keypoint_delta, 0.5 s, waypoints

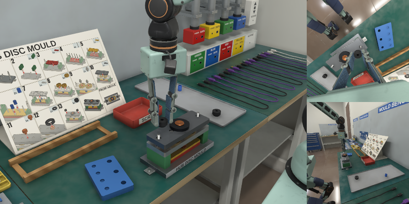R 23 412 706, 0 100 -1, -91 -1 -41, 27. Base. Camera 561, 0 46 89, 100 0 0

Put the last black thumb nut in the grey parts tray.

R579524673495500482504501519 B500500500
